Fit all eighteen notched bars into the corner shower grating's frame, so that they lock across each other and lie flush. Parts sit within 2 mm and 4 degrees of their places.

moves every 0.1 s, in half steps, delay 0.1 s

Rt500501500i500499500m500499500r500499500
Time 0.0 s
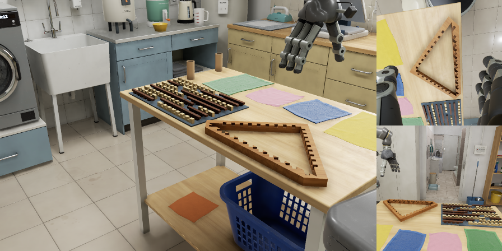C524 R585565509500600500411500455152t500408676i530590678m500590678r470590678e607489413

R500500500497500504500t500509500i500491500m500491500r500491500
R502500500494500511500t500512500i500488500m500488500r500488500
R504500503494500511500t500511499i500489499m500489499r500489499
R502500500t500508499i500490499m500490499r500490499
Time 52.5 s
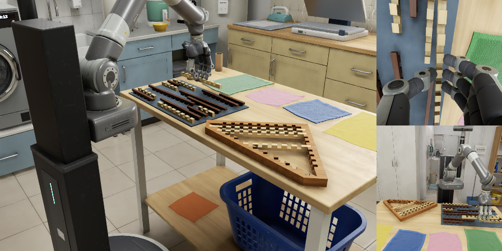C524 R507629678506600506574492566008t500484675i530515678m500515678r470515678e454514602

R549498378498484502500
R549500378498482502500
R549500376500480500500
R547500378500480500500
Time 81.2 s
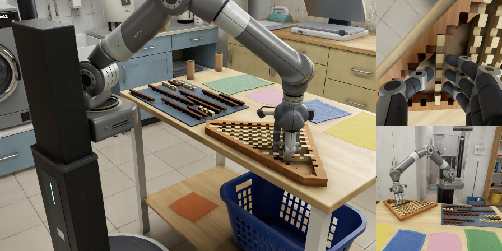C524 R571640510501600510513490599019t500478676i530520679m500520678r470520678e487521524

R500468502
R494458513500502500500
R483460534500504500500
R472468565500506500500t500502499i500498499m500499499r500498499
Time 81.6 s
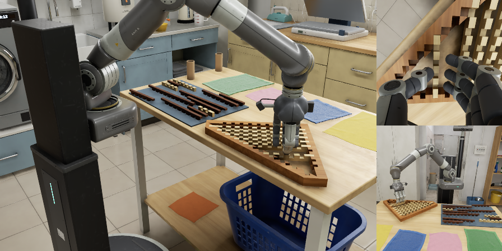C524 R570632514502600510514490598019t500478676i530520679m500520678r470520678e483516527

R460480591500508502500t500505498i500496499m500498499r500497499
R454492606500510502500t500502500i500498500m500499500r500499500
R451498612500510500500t500503499i500498499m500499500r500498499
R449498614500512500500t500505498i500497499m500497499r500497499
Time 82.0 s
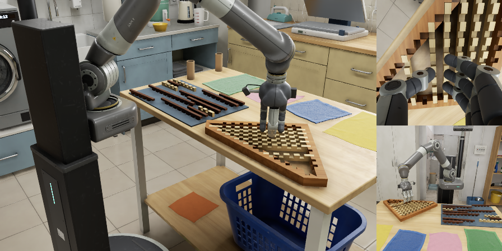C524 R560629537502600509521491597015t500480675i530517678m500519678r470518678e475507537

R449498614500514502500t500499500i500501500m500499500r500500501
R450500614500514502500t500498501m500500501r500501501
R450500614500514500500i500502501
R449500614500516500500
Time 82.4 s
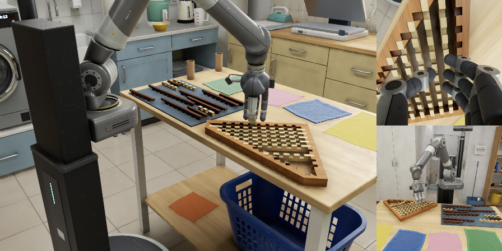C524 R549629562503600508532491594014t500480675i530518678m500518678r470518678e467501548

R448500616500516502500
R450500614500516502500
R450500614500516500500
R449500614502516500500
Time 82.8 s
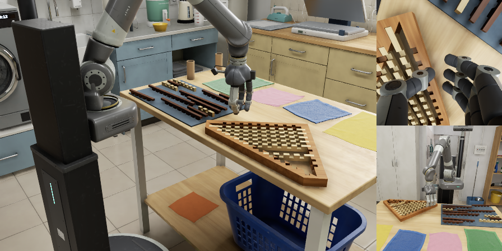C524 R539629584504600507543492590015t500480675i530518678m500518678r470518678e463499556

R449500614502516500500
R450498614500516500500
R450498614500516502500
R450500614500516502500
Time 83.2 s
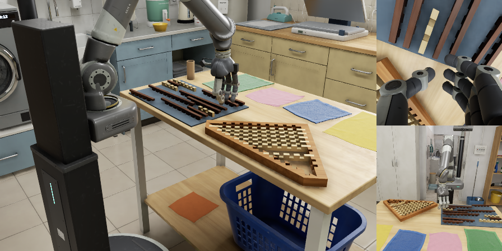C524 R527629610505600506554492584015t500480675i530518678m500518678r470518678e458498565

R450500614500516500500
R449500614500516500500
R449500614502516500500
R450500614502516500500
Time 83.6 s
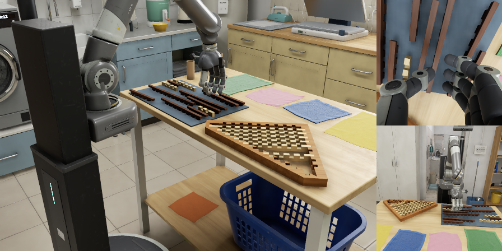C524 R515629639505600505566493575015t500480675i530518678m500518678r470518678e455501579

R450500614500516500500
R450500616500514500500
R450500614502512500500
R449500612502512500500
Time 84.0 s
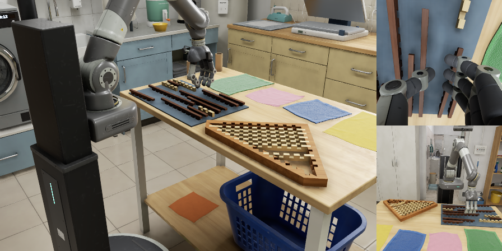C524 R503629664505600504574493567015t500480675i530518678m500518678r470518678e453507593

R449500612502512500500
R451504610500510500500
R457512601500510500500
R466522578502508500500
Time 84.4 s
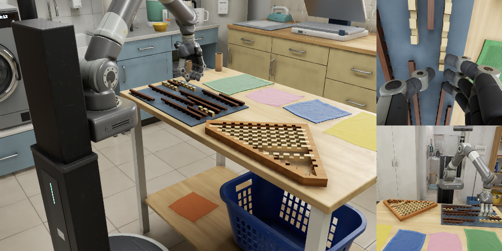C524 R493630689505600503579494560015t500480675i530518678m500518678r470518678e450516607

R478530549
R490526523
R499512508
hold
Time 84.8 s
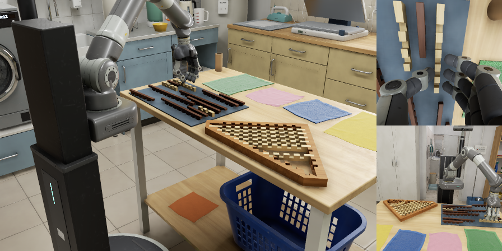C524 R490635696505600504580494559015t500480675i530518678m500518678r470518678e449521613

R500498498
hold
hold
R498510500
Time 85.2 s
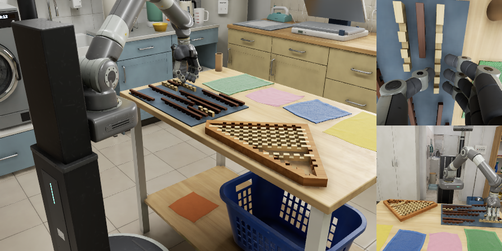C524 R489635696505600504580493559015t500480675i530518678m500518678r470518678e449521613

R498520500
R498522500
R500518500
R500516498
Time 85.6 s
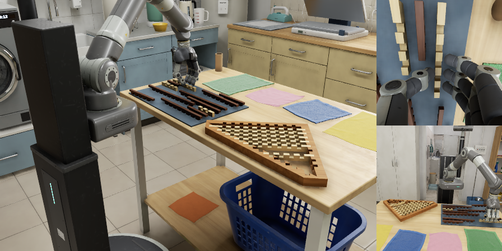C524 R489639696505600504580493559015t500480675i530518678m500518678r470518678e450522614

R500512498t500503501i500496500m500495500r500496500
Rt500504501i500495500r500495500
R500500500t500505500i500495500m500494500r500495500
Rt500501500i500494500m500499500r500494500
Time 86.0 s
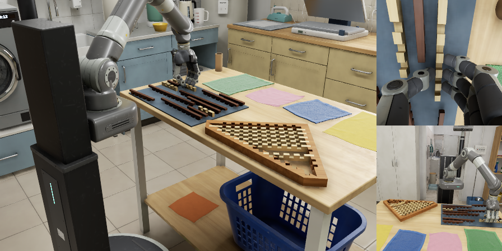C524 R489641695505600504580493559010t500482677i530515679m500515679r470515679e450523614

Rt500506498i500497499m500497499r500497499
Rt500511495i500495497m500494497r500495497
Rt500517492i500494496m500492496r500494496
Rt500516493m500493497
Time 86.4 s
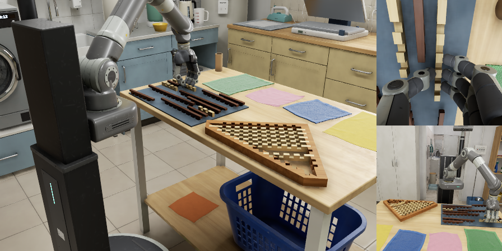C524 R489641695505600504580493559008t500483676i530514678m500514678r470514678e450523614

Ri500492497m500492497r500493497
hold
hold
R500482500
R500464498500502500500
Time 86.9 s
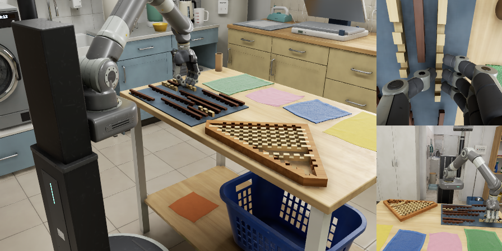C524 R489640695505600504580493559008t500483676i530514678m500514678r470514678e450522614

R506454489500504500500
R512454474500506500500
R525464441500514500500
R538478411500524500500
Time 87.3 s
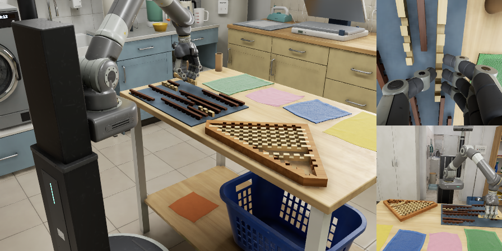C524 R492630689506600504584493554008t500483676i530514678m500514678r470514678e449515607

R546488394500532500500
R550496384500538500500
R550500380498540500500
R550500380498544502500
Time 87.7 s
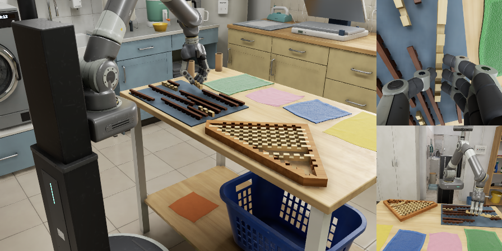C524 R503629663507600503595492529008t500483676i530514678m500514678r470514678e448506595

R552500382500546502500
R552500380500548500500
R550498380498550500500
R550498382498552500500
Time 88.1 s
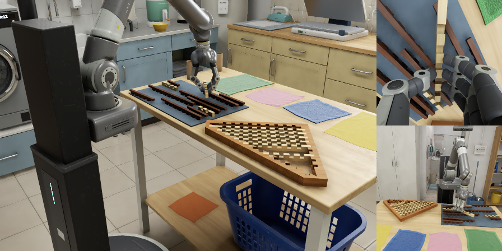C524 R515629637507600500599493492008t500483676i530514678m500514678r470514678e449501585

R552500382498552500500
R552500382498552500500
R552500382498554500500
R550500382498554500500e520498473
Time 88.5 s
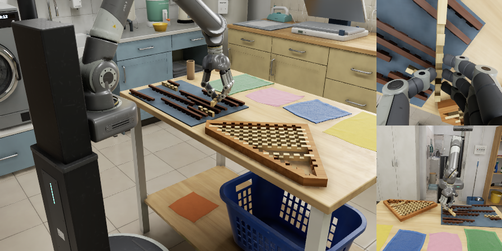C524 R525629613507600497590493457008t500483676i530514678m500514678r470514678e450500580

R550500380498554500500
R552500380498554500500
R552500382498552500500
R552500382498552500500
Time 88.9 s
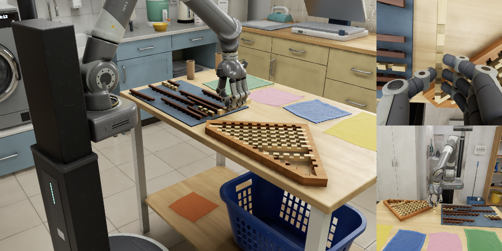C524 R538629583504600494560492421008t500483676i530514678m500514678r470514678e457500574

R552500380498550498500
R550500382500548498500
R550498380500546500500
R552498380498544500500
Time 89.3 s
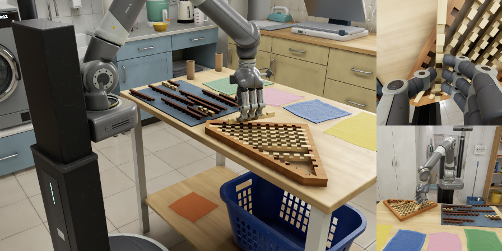C524 R549629557502600493526492404008t500483676i530514678m500514678r470514678e467504570

R552500380498542500500
R550502384498540498500
R547506388498534498500
R543510401500526500500
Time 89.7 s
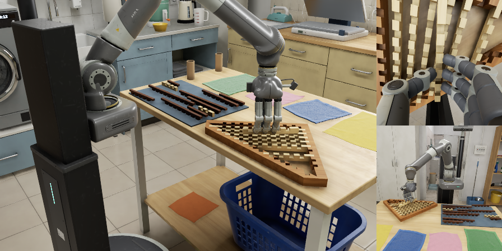C524 R559629534500600492499492400008t500483676i530514678m500514678r470514678e476510567

R531518430500518500500
R516524460498510498500
R507516483
hold
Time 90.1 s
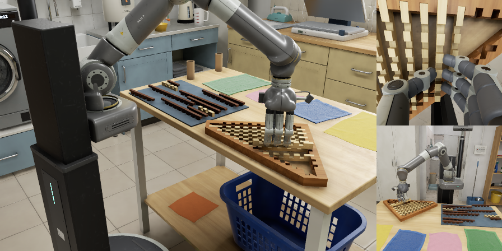C524 R565634520499600491487491401008t500483676i530514678m500514678r470514678e486518561

hold
hold
hold
R498502500502502498500
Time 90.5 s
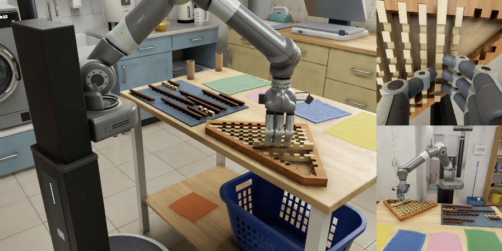C524 R565634520499600491487491401008t500483676i530514678m500514678r470514678e486518561

R496504499
R496504499502500502500
R496504499
R498504498500500502500
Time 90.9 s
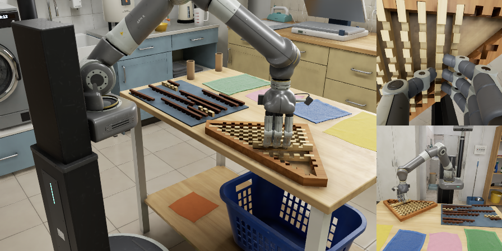C524 R564635520498600493487493401008t500483676i530514678m500514678r470514678e487518560

R500502500500500502500
R501500504500500502500
R501502504
R502504502
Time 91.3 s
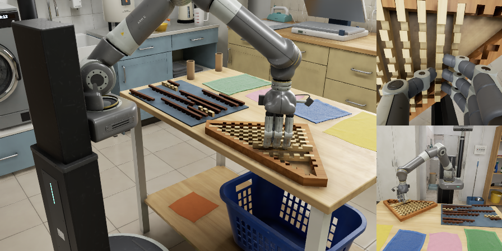C524 R564635520497600492487492401008t500483676i530514678m500514678r470514678e487519561

R502504500500500498500
R502504498
R500504498500500498500
R500504498500498498500
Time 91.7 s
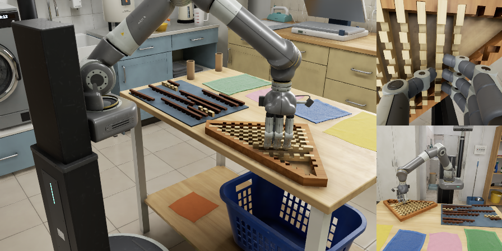C524 R565636520498600493486492401008t500483676i530514678m500514678r470514678e487519560

R498502500
R498502500498500498500
R498504502
hold
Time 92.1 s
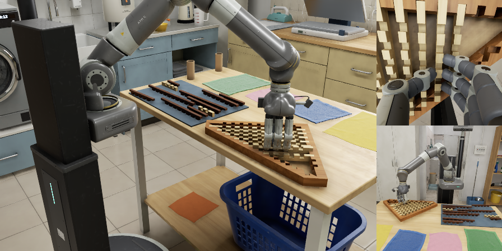C524 R564637520499600492487492401008t500483676i530514678m500514678r470514678e487518560

hold
Rt500511496i500494498m500493498r500494499
Rt500504499i500498500m500498500r500498500
Rt500499500i500501500m500501500r500501500
Rt500498500i500502500m500502500r500503500
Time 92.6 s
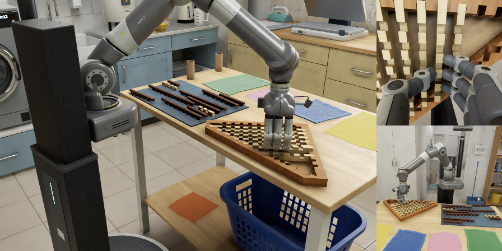C524 R564637520499600492487492401008t500483676i530514678m500514678r470514678e487518561

Rt500497500i500503500m500503500r500504500
Rt500497500i500504500m500504500r500505500
hold
Rt500496500r500505501
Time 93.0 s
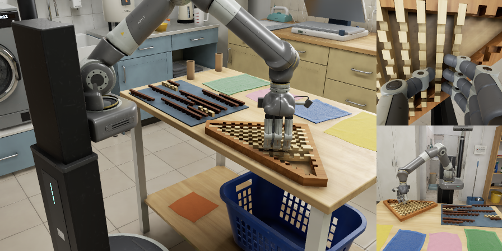C524 R564637520499600492487492401014t500480676i530518678m500518678r470516677e487518561

R500500500r500506501
hold
Rt500497500r500504501
hold
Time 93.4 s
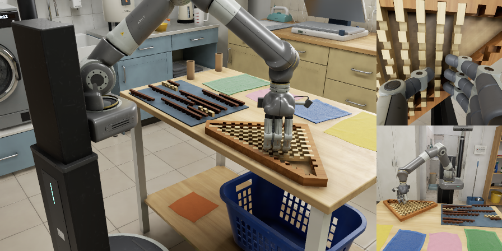C524 R564637520499600492487492401018t500478675i530519678m500519678r470521677e487518561

R500496502
R497482508r500501501
R491466519500496500500r500499500
R475464545500488500500t500500501i500501500m500501500r500498500
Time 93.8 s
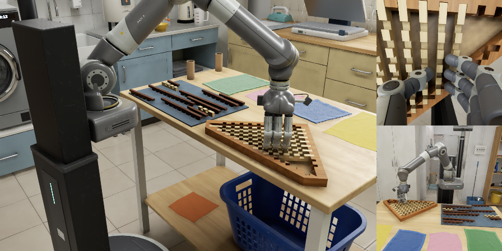C524 R563633522500600492488492401020t500476675i530519678m500519678r470522678e484516562

R459472573500480500500t500503501i500499500m500499500r500496500
R447484597500474500500t500502499i500497499m500497499r500498499
R439494610500468500500t500503500i500498500m500498500r500498500
R436500614500462502500t500504498i500497499m500497499r500498499
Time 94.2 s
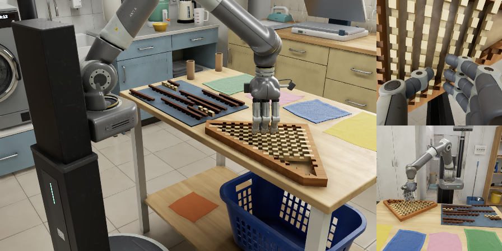C524 R552629542502600492508492401016t500478675i530518678m500518678r470519678e471506568

R436500614500460502500t500501500i500501500m500501500r500499500
R438500614500458502500i500501500m500501500
R438500614500456502500
R438500614502454502500
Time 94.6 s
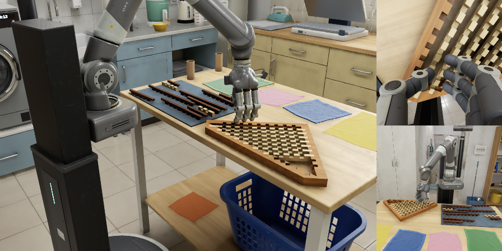C524 R538629568504600493540492409015t500480675i530518678m500518678r470518678e457500572

R439500612502452502500
R438500614500450502500
R436500614500450500500
R436500614502450500500
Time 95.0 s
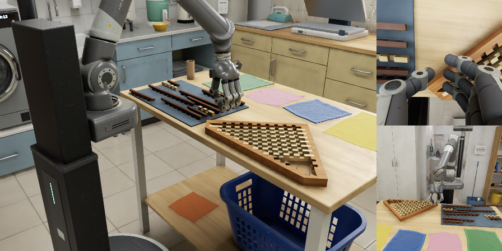C524 R524629593506600494571492430015t500479675i530518678m500518678r470518678e448497574

R438498614502450502500
R439500612500450502500
R438502614500450502500
R436500614502448502500
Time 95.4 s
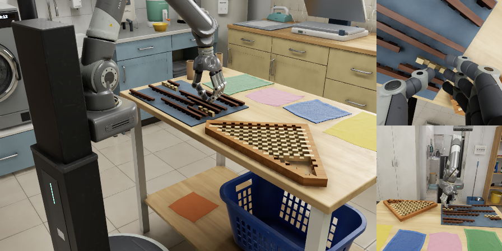C524 R510629619507600497593492463015t500479675i530518678m500518678r470518678e443496578

R438500614502448500500
R439500612502450500500
R438500614502452500500
R439500612502454500500
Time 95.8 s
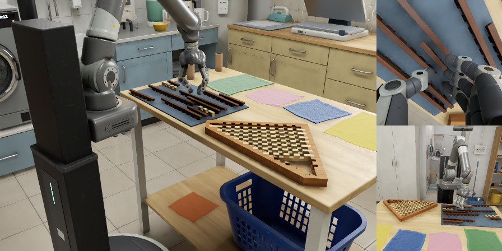C524 R496629644508600500600492502015t500479675i530518678m500518678r470518678e441499585

R437500612500454502500e504520539
R436500614500456502500
R440500614502458500500
R438500614502460500500
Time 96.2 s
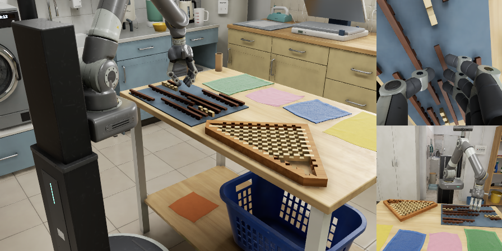C524 R482629670507600502593493536015t500479675i530518678m500518678r470518678e441504596

R439500612502464500500
R444508605502470500500
R448516593502474500500
R464526565502482500500
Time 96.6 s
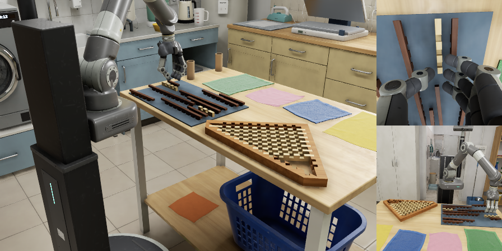C524 R469631693506600503582493557015t500479675i530518678m500518678r470518678e440513609

R480530537502490500500
R494520515
hold
hold
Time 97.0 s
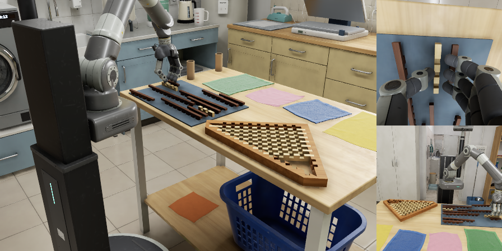C524 R466635699506600504579493561015t500479675i530518678m500518678r470518678e440517613

hold
hold
hold
R498508498
R496516497
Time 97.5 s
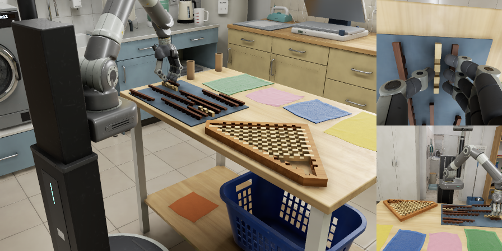C524 R466635698506600504579493561015t500479675i530518678m500518678r470518678e440517613

R498518498
R500514498
R500512498
R500512500
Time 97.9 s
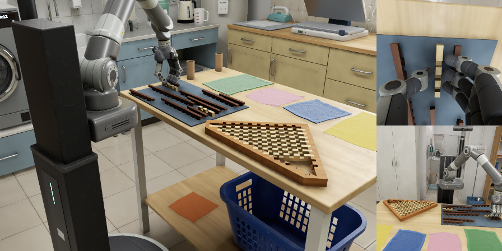C524 R466639698506600504579493561015t500479675i530518678m500518678r470518678e440518614

R500510500
R502508500t500503500i500496500m500496500r500497500
R502504500t500504500r500496500
Ri500495500m500495500
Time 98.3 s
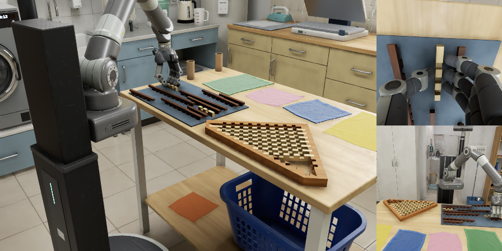C524 R466641698506600504579493561013t500480675i530517678m500517678r470517678e440519615

R500500500t500499500i500495500m500495500r500496500
Rt500502500i500499500m500499500r500499500
Rt500508497i500497498m500497498r500497499
Rt500514495i500496498m500495498r500496498
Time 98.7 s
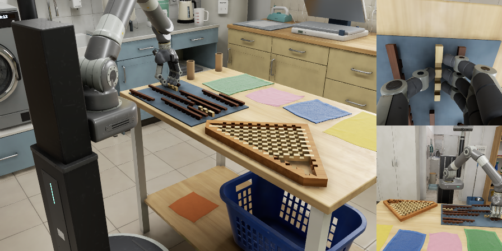C524 R466641698506600504579493561010t500480676i530514678m500514678r470515678e440519615

Rt500515494i500494497m500494497r500494497
Ri500493497m500493497r500493497
Rm500492497
hold
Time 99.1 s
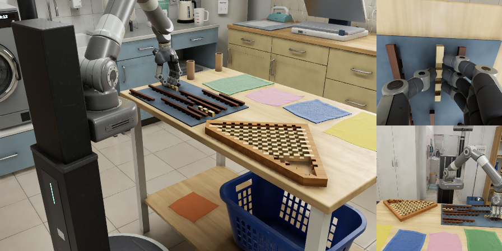C524 R466641698506600504579493561008t500483675i530514678m500514678r470515677e440519615

hold
R500484500
R500466498
R505454491500502500500
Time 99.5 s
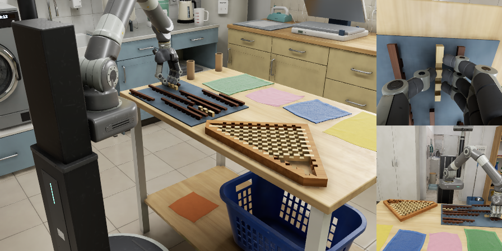C524 R466637698506600504579493561008t500483675i530514678m500514678r470515677e440517613

R513454478500504500500
R528464450500512500500
R544476424500518500500
R555488405500524500500
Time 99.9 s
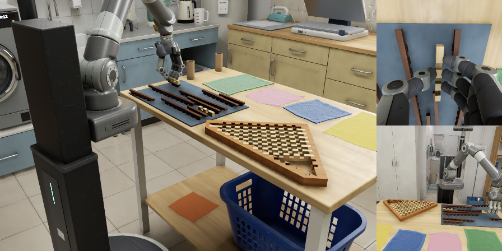C524 R472630688506600504584492554008t500483675i530514678m500514678r470515677e440510604

R560496396498530502500
R561498392498532502500
R563498390500534500500
R563500390500536500500
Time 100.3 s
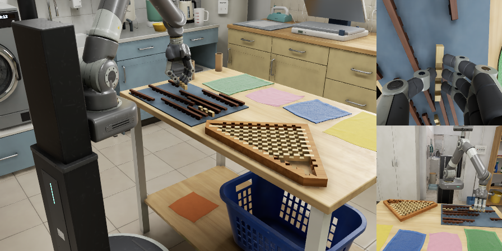C524 R486629664507600503595493532008t500483675i530514678m500514678r470515677e441502592

R563500390498536500500
R563500392498538500500
R561500392498540500500
R561500390498542500500
